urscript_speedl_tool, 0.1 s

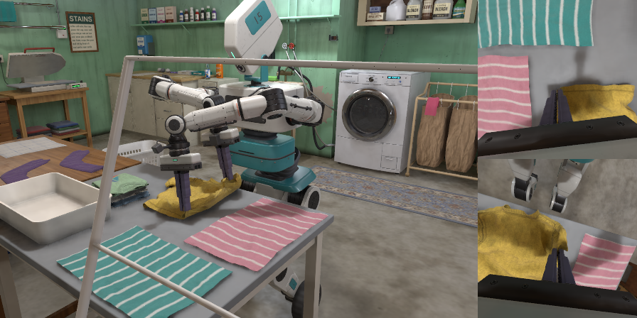R -44 471 1292, 17 98 -10, 84 -20 -51, 5. L -176 507 1119, 8 98 -20, -86 17 48, 4. Base. Camera 553, 0 30 95, 100 1 0

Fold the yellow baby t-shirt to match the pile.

speedl(in_tool([0.000, -0.099, -0.039, -0.17, 0.03, 0.02]), a=5) # right
rq_move(241) # right
speedl(in_tool([0.006, 0.045, -0.011, 0.16, -0.01, 0.06]), a=5) # left
rq_move(255) # left
set_base([0.000, 0.000, 0.00])
